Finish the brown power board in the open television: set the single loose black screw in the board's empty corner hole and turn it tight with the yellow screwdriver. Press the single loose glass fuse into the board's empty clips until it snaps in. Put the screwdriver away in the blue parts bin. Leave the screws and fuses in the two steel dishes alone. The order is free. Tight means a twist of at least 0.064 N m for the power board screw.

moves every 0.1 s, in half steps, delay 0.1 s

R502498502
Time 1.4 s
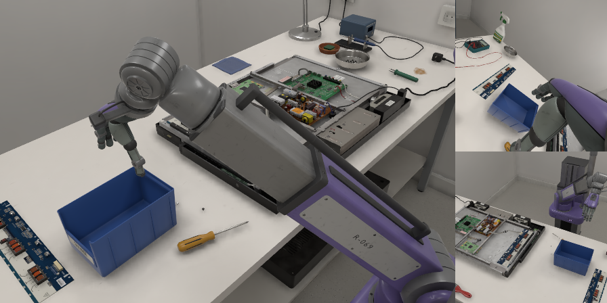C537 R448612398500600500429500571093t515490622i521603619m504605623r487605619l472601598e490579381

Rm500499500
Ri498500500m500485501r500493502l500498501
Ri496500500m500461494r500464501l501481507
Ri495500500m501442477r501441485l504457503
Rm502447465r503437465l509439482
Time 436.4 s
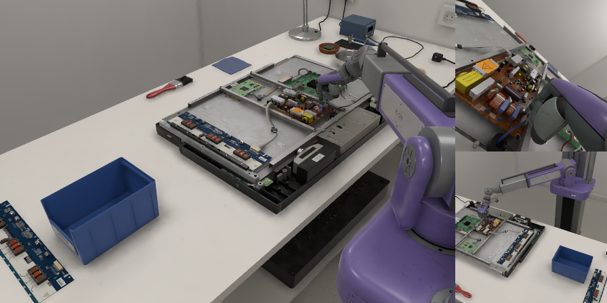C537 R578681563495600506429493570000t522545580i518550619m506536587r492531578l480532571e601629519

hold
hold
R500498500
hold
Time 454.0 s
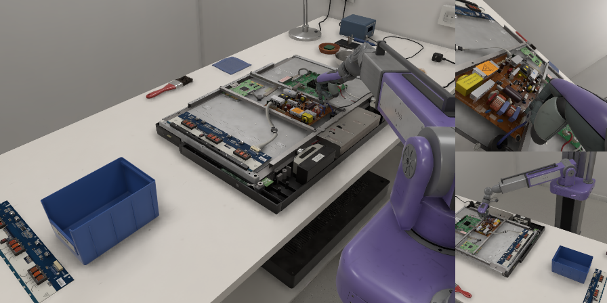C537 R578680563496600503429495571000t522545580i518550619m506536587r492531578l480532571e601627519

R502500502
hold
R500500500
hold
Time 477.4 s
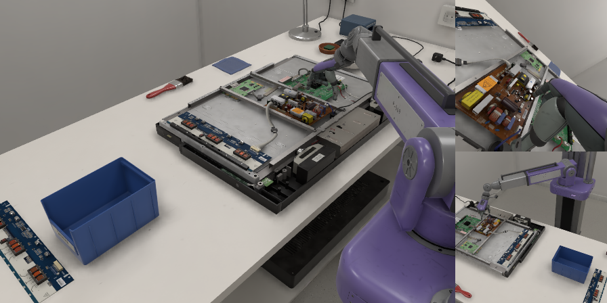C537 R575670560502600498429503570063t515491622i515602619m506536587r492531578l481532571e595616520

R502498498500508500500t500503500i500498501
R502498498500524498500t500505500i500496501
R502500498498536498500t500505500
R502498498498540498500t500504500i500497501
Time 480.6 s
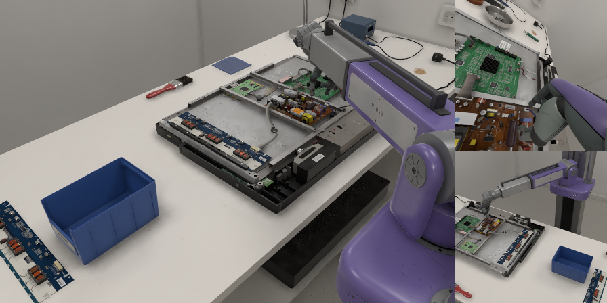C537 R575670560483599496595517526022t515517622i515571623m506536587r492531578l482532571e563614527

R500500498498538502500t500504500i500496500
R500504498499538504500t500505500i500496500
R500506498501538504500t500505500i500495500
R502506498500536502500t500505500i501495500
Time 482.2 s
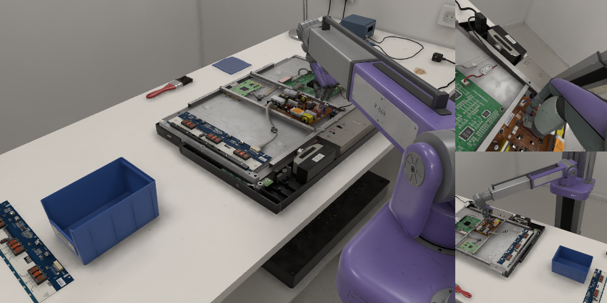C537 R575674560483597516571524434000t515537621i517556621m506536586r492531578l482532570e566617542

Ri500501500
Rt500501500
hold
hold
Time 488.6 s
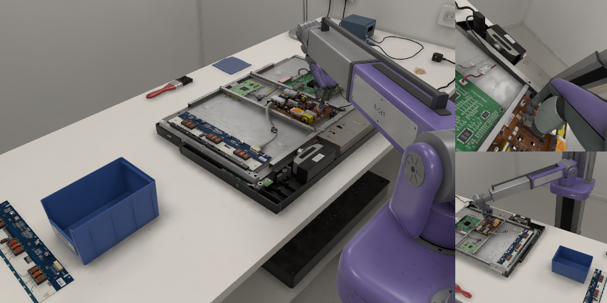C537 R575676559485598515570521432000t515538622i517557621m506537587r492531578l482532571e565619544

R502508500497504495500
R502506498
hold
hold
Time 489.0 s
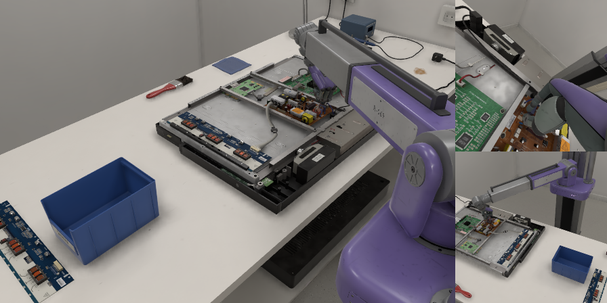C537 R576678559487598513570518431000t515538622i517557621m506537587r492531578l482532571e564621545

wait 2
R500502498498500500500
R500506498
R502506500
R502504500
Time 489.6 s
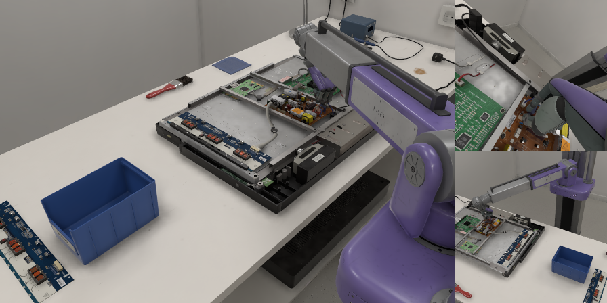C537 R575679559487598512570518431000t515538622i517557621m506537587r492531578l482532571e564622545

R502504498
R500504498
R500502498
hold
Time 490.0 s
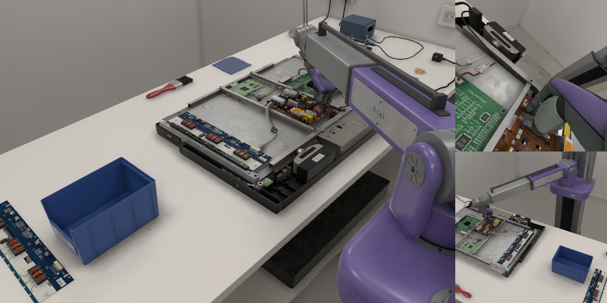C537 R576680559487598512570518431000t515538622i517557621m506537587r492531578l482532571e564623545

hold
hold
hold
hold
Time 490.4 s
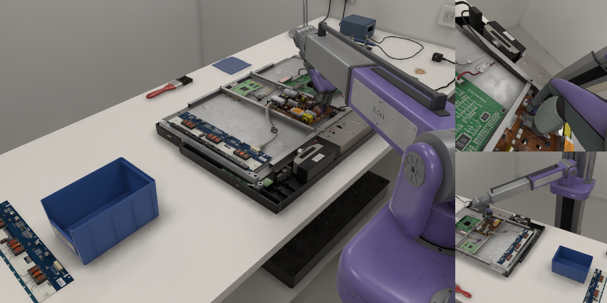C537 R576680559487598512570518431000t515538622i517557621m506537587r492531578l482532571e564623545

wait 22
R500500498
hold
R502502500
R502502500
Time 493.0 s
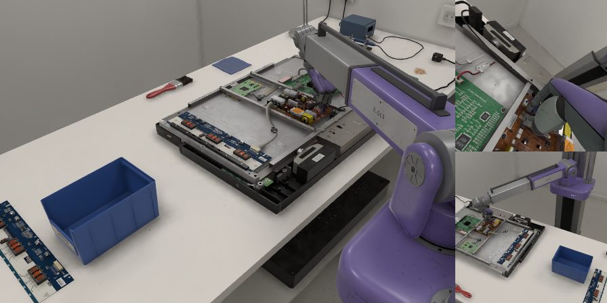C537 R575680559487598512570518431000t515538622i517557621m506537587r492531578l482532571e564623545

hold
R500500498
R500502498
hold
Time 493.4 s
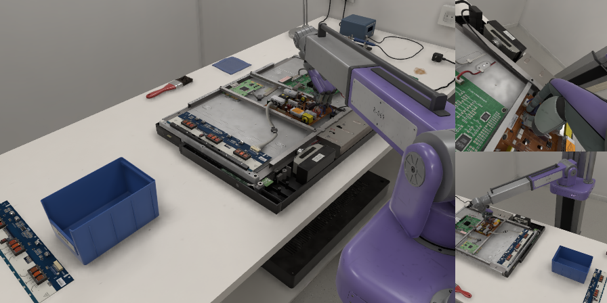C537 R576681559487598512570518431000t515538622i517557621m506537587r492531578l482532571e564624545

R500498498i500498500
Rt500503499i499508501
Rt500507498i499503501m500498496r500499496l501500497
R502498500i499500500l501499496
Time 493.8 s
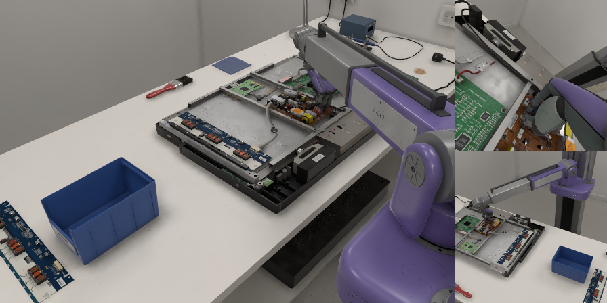C537 R575681559487598512570518431000t515539622i517558621m506537587r492531578l482532571e564624545

Ri500498500m500498496r500499496l502499496
Rt500508499m500498496r500499496l501499496
Rm501498496r500499496l501500497
Rt500496501m500501502r499501503l499502504
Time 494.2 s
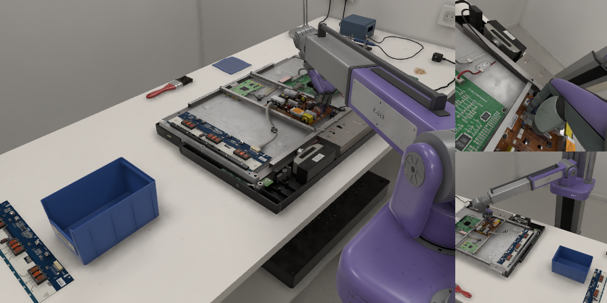C537 R576681560487598512570518431000t515542622i516557621m506536584r492530573l483531565e564624545

Rt500495500r499501503l499502505
R502500498t500495500i500501500l500502504
Rr500501502l500501502
Rt499500500m500500501
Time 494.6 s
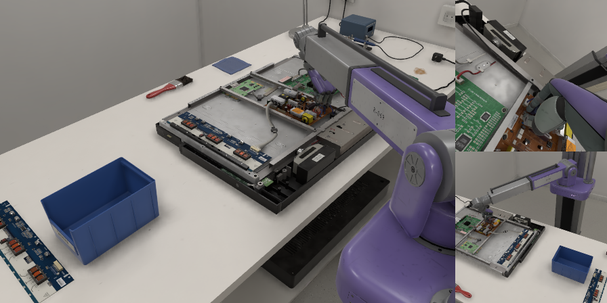C537 R576681559487598512570518431000t515537622i517557621m506537586r491531577l481533569e564624545

Rt500501500
R500498498498500498500
R500498500497500497500l501500501
R498498500497500497500
R498498498497500497500
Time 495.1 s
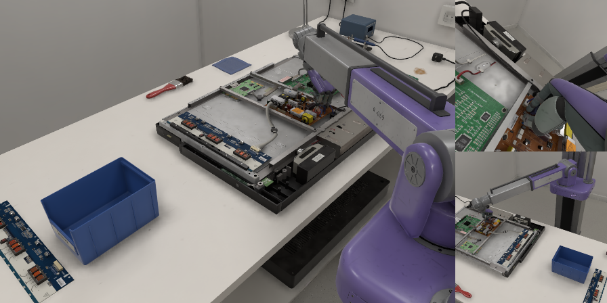C537 R576681560489599511570515430000t515538622i517558621m506537586r491532578l482533570e563624546

R500498498497500497500
R500498498497500497500
hold
hold
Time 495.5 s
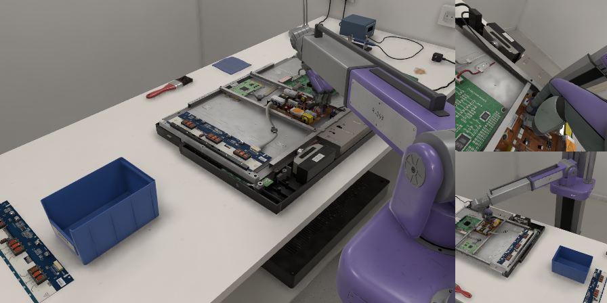C537 R575681559491599509570512430000t515538622i517558621m506537586r491532578l482533570e562625547

hold
hold
hold
hold
R502500500
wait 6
Rt500503500i500497499
Rt500505500i501496499
hold
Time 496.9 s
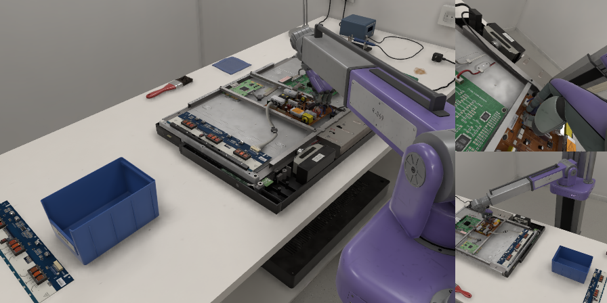C537 R575681560491599509570512430000t515538622i517556621m506537586r491532578l482533570e562625547

R500498498t500500499i500499500
Rt500503499i499502501
Rt501507497i500498499m500499498r500499498l501500499
Rt501510497i501495499m500498496r500499496l501499496
hold
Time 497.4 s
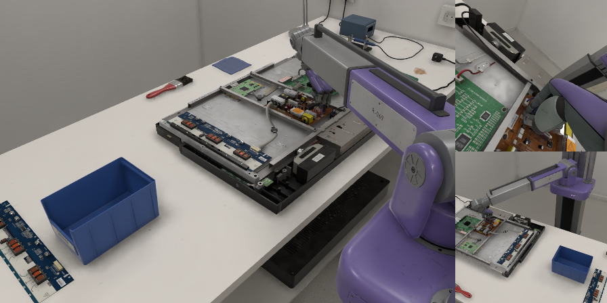C537 R575681560491599509570512430000t515540622i517555621m506537586r491531577l482532569e562625547

Rm500498496r500499496l501499496
Rt500509497i500495499m501498496r500499496l501499496
R500500498t500511497m501498496r500499496
Rm501498496r500499496l501500496
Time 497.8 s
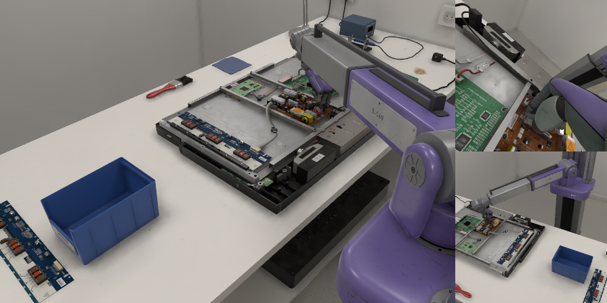C537 R575681559491599509570512430000t516541622i517553620m506536583r492530572l483531563e562625547

Ri501496499m500498496r500499496l501500497
Rm500498496r500499496l501500497
Rm500499496r500499496
hold
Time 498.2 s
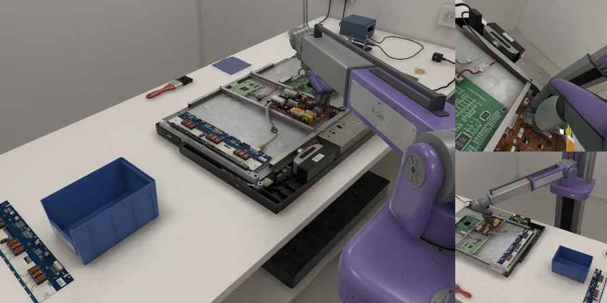C537 R575681559491599509570512430000t516541623i518552620m506535581r492529568l483531560e562625547

Rm500499496r500500497
hold
Rm500499496
hold
Rm501499496r500501498
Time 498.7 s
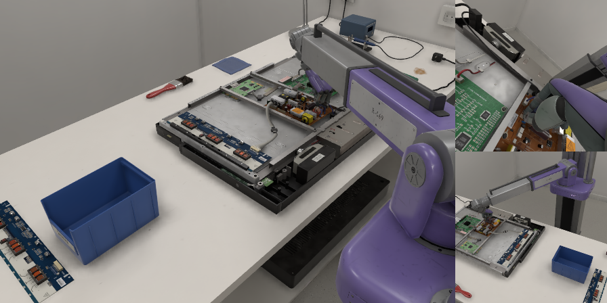C537 R575681560491599509570513430000t516542623i518552620m506535577r492529567l483531559e562625547

hold
hold
R502498500t500508497m500499499r499500499l500500502
R502494500t500503498i499500500m500500504r499500503l500501505
R502492498t500497499i499505501m500500505r499501507l500500507
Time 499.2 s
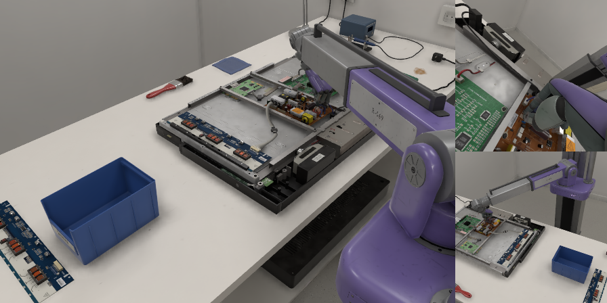C537 R575681560491599509570512430000t516542622i518551620m507535576r492529567l483531559e562624547

R502490498t500495500i499507502m500500509l500501509
R500490498t499496500m500502509l500501504
R500492498m500501506r500501503l500501503
Rr500501503l500501502
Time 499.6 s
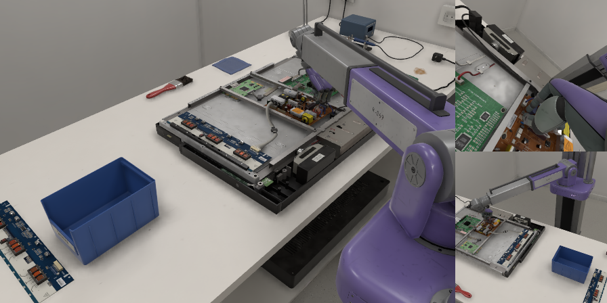C537 R575679559491599509570512430000t516538622i517558621m507535584r491531574l482531566e562623547

Rm499501502
Rr500500502l500501502
Rm500501501l500501502
Rt500502500i500499500l500500503
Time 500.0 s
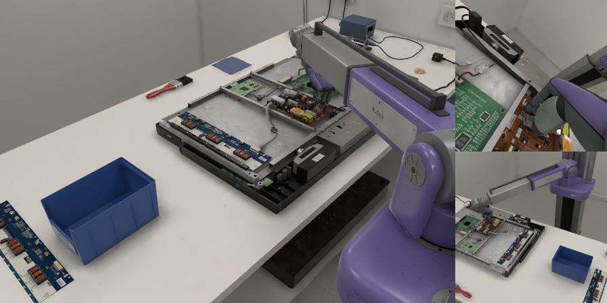C537 R575679559491599509570512430000t515538622i517558622m506536586r491531577l482532568e562623547

Rt500505500i500495499l500500502
hold
Rt500505500i501496499
Rt500504498i500497499m500499499r500500499l501500500
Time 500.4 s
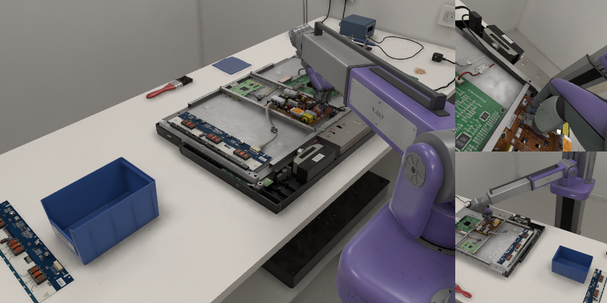C537 R575679559491599509570512430000t515540623i517554621m506537587r491531578l482532570e562623547

Rt500505498m500498497r500499497l501500498
Ri500498499r500499496l501500497
Rm500498496r500499496
Rr500499497
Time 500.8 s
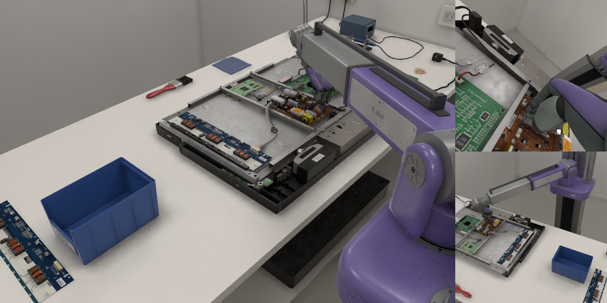C537 R575679559491599509570512430000t515541622i517553620m506537585r492531576l482532568e562623547

Rr500500497l501500499
Rt500501500i499506502m500500502r500501503l500500504
Rt500503500i500503501m500500503
Ri500501501
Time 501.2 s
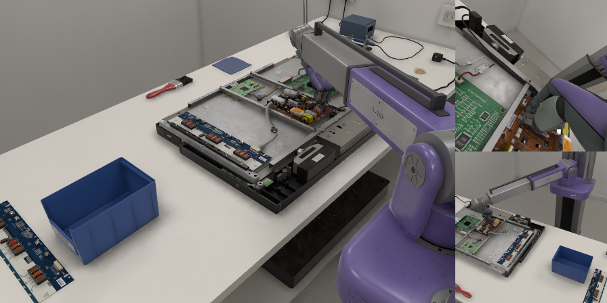C537 R575679559491599509570512430000t515540622i517556621m506536585r492531576l482532568e562623547

hold
hold
Ri500497499
Rt500506498m500499499r500500498l500500499
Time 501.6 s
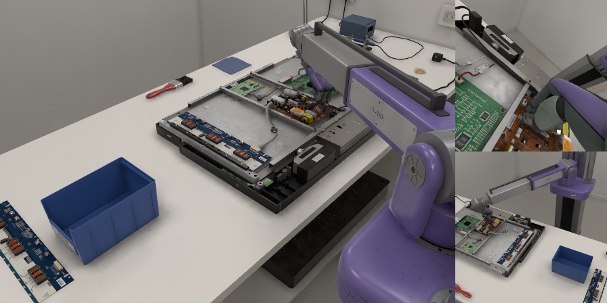C537 R575679559491599509570512430000t516540623i517555621m506537586r492531578l482532570e562623547

Rm500498497r500499497l501500498
Rm500498496r500499496l501500497
Rr500499496
Rm500498497l501500498
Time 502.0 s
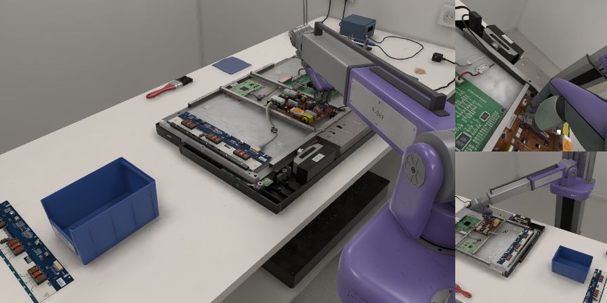C537 R575679559491599509570512430000t516541623i517554620m506536585r492531576l482532568e562623547

Rm500498497
Rt499504498m500499498
Rt500501499i500501501m500499500r500500501l500500502
Rt499498499i499503501m500500502r499501503l500501502
Rt499496500i499504501m500500504l500501504
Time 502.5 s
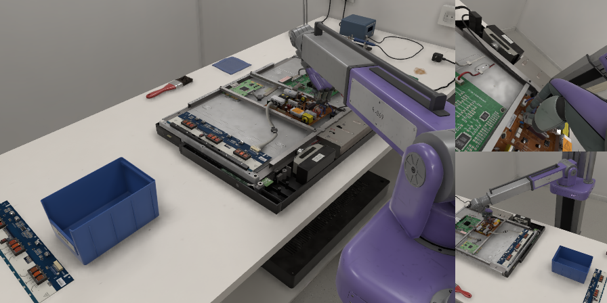C537 R575679559491599509570512430000t516540622i517555621m506536583r492531575l482531567e562623547

Rm500501502r500501503
Rm500501502
Rm500501501
Rm500500501
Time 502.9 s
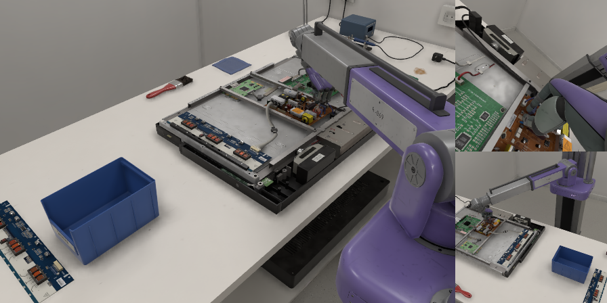C537 R575679559491599509570512430000t515537622i516558621m506537586r492532578l482532570e562623547

hold
hold
Rt500504500i500498500
Rt500506500i501496499
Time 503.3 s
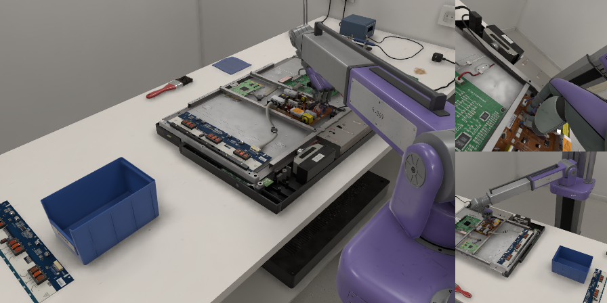C537 R575679559491599509570512430000t515538622i516557621m506536587r492532578l482532570e562623547

Ri501496499
Rt500505499i501496499
Rt500504499
Rt500503499i499502501
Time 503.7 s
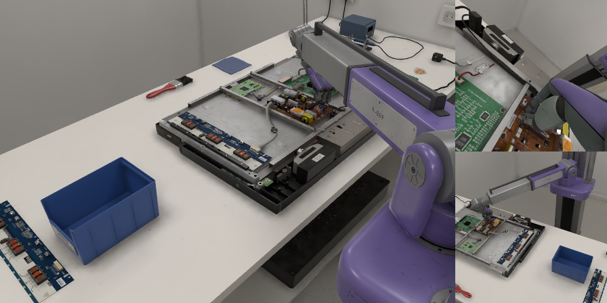C537 R575679559491599509570512430000t515540623i517554620m506537587r492532578l482532570e562623547

Rt500505498i499500500m500499498r500499498l500500499
Ri500499500m500498497r500499497l501500499
Rl501500498
Rm500498497r500499497
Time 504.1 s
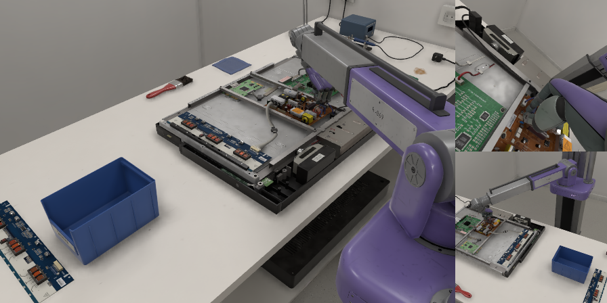C537 R575679559491599509570512430000t516541622i517554621m506537585r492531576l482532568e562623547

hold
hold
hold
hold
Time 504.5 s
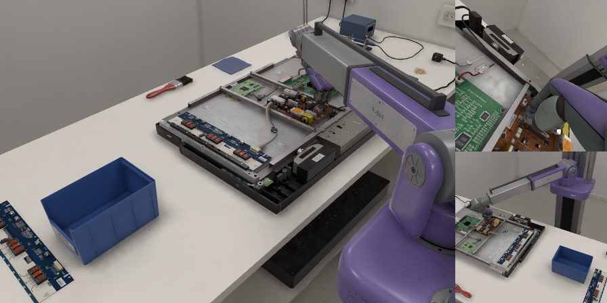C537 R575679559491599509570512430000t516541622i517554621m506536584r492530575l482532568e562623547

hold
hold
Rt500502499i500501500m501499500r499500500l500500501
Rt499499500i499502501m500500502r499501502l500500502
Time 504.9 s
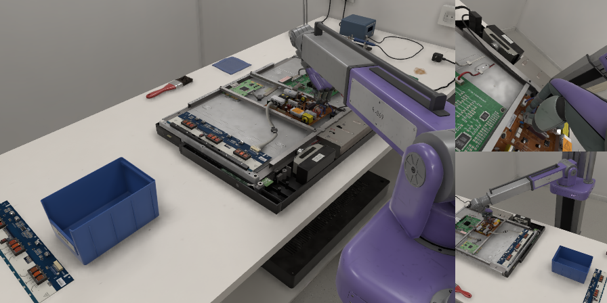C537 R575679559491599509570512430000t516541622i517554621m506536584r491530575l482532568e562623547

Rt499497500i499503501r500501503l500501502
Rr500501502l500501502
Rm500500502l500501502
hold
hold
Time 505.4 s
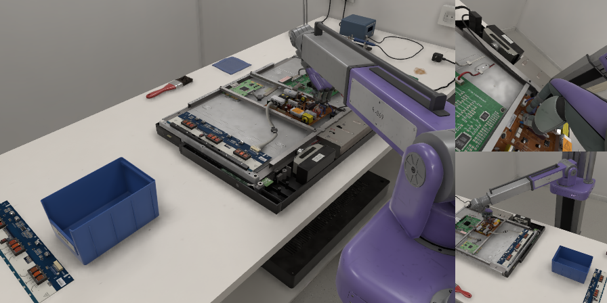C537 R575679559491599509570512430000t515538622i517557621m506536586r491532578l481533570e562623547

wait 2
R502500500
R502502500
R502504498
R502504498498500500500
R502504498
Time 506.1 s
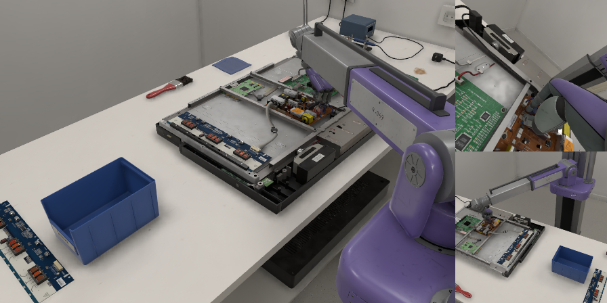C537 R575680559491599508570512430000t515538622i517557621m506536586r491532578l481533570e562624547

R502502500
hold
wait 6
R500500498500500498500
hold
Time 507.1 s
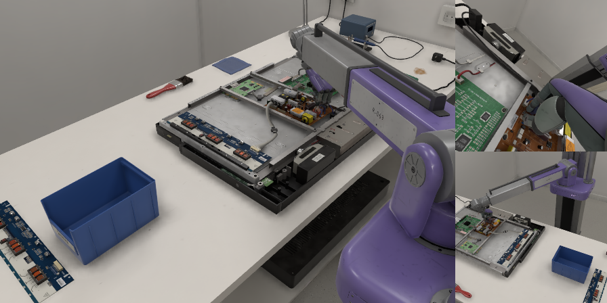C537 R576681560491599508570512430000t515538622i516557621m506536586r491532578l481533570e562625548

R500500498498500498500
R500500498498500498500
hold
R500500500500500498500
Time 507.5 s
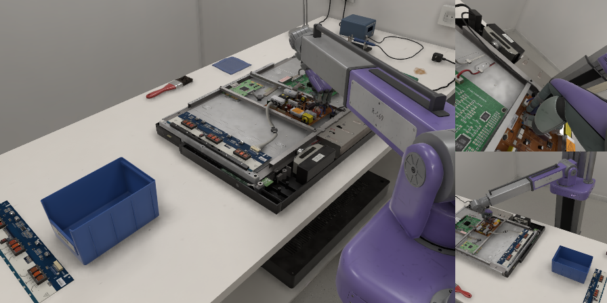C537 R575681559493600507570510430000t515538622i516557621m506536586r491532578l481533570e561625548

hold
R500500498498500498500
R502498498500500500500
hold
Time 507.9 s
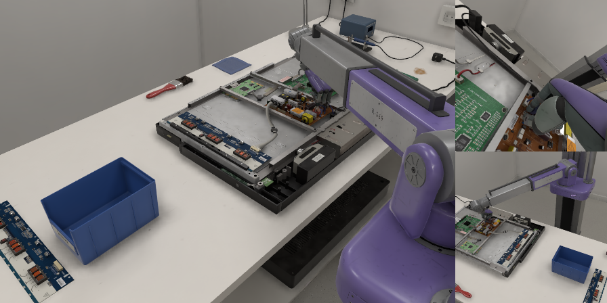C537 R575681560494600506571509430000t515538622i516557621m506536586r491532578l481533570e561625549

Rt500500499
hold
hold
hold
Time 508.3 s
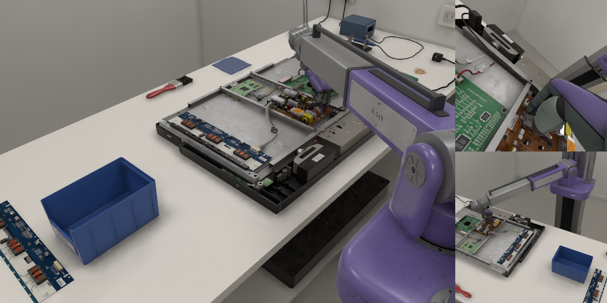C537 R575681560493600506571509430000t515538622i516557621m506536586r491532578l481533570e561625549

hold
Rt500500501
hold
hold
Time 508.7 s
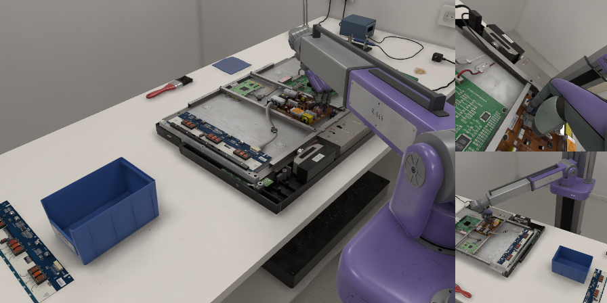C537 R576681560493600506571509430000t515538622i516557621m506536586r491532578l481533570e561625549

hold
R500498498502500502500
R502498498503500503500
R502500498503500503500
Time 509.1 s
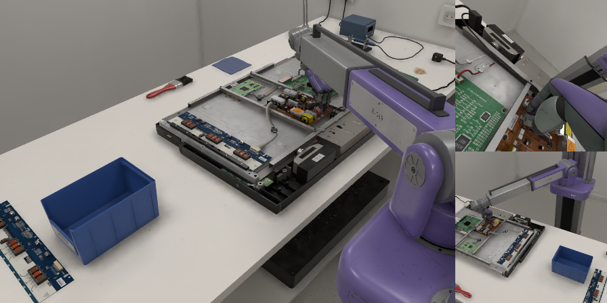C537 R575681559493599507571510430000t515538622i516557621m506536586r491532578l481533570e561625548

R502500498503500503500t500501499
R502500498503500503500
R502500498503500503500
Rt499501500
